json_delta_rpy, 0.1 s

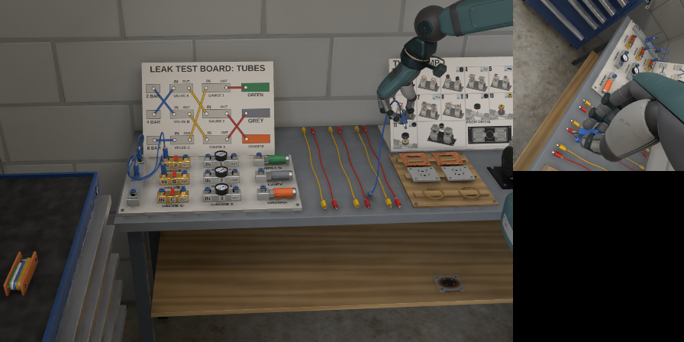R 340 -263 1151, -38 -13 -91, 91 -19 -36, 5, tips 16 35 124, 24 54 125, 6 57 125. Base. Camera 761 1040 1797, -5 -85 -52, -100 6 0

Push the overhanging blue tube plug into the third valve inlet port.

{"arm": {"position": {"x": 2.8, "y": 4.8, "z": 15.1}, "rotation": {"roll": 0.3, "pitch": 0.5, "yaw": 0.7}, "grip": 0.00}}
